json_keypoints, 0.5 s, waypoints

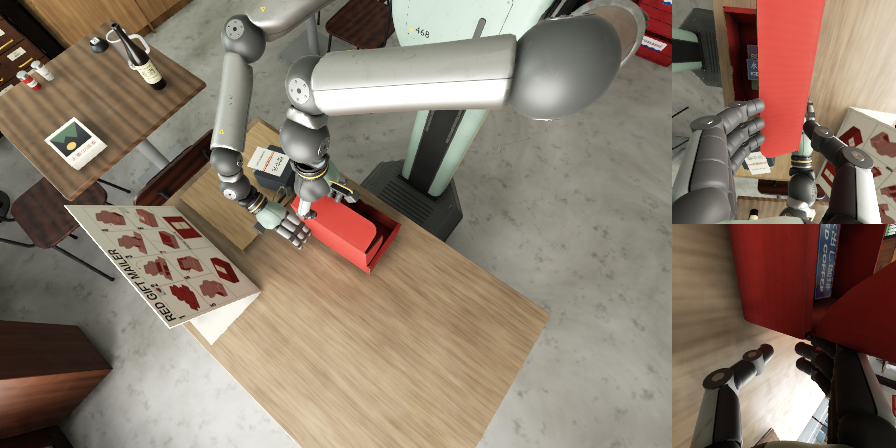R 607 -81 39, -9 74 -67, -10 66 75, 24, tips 0 -21 144, 23 20 146, 0 20 146, -23 21 146. L 546 -16 269, 0 0 -100, 100 6 0, 45, tips 0 32 145, 23 -31 147, 0 -31 147, -23 -31 147. Base. Camera 729 229 894, -24 -28 -93, -64 77 -6
{"right": {"points": [618.2, -170.0, 118.7, 609.2, -95.8, 22.3, 604.9, -66.8, 55.0], "thumb": [0.0, -21.3, 144.1], "index": [23.0, 20.1, 146.2], "middle": [0.0, 20.3, 146.1], "ring": [-23.0, 20.8, 145.9]}, "left": {"points": [546.8, -16.7, 388.6, 578.8, -14.4, 268.5, 514.1, -18.4, 268.7], "thumb": [0.0, 31.8, 145.0], "index": [23.0, -30.8, 146.9], "middle": [0.0, -30.7, 146.6], "ring": [-23.0, -30.6, 146.7]}, "base": [0.0, 0.0, 0.000]}

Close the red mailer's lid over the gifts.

{"right": {"points": [615.6, -169.0, 118.8, 605.4, -86.8, 31.4, 603.5, -73.6, 46.3], "thumb": [0.0, 2.6, 134.7], "index": [23.0, 6.5, 142.1], "middle": [0.0, 6.9, 142.0], "ring": [-23.0, 7.6, 142.2]}, "left": {"points": [513.7, -20.2, 351.2, 548.3, -17.5, 231.8, 483.3, -21.8, 230.7], "thumb": [0.0, 31.6, 145.1], "index": [23.0, -30.7, 147.0], "middle": [0.0, -30.9, 146.5], "ring": [-23.0, -30.1, 146.9]}, "base": [0.0, 0.1, 0.000]}
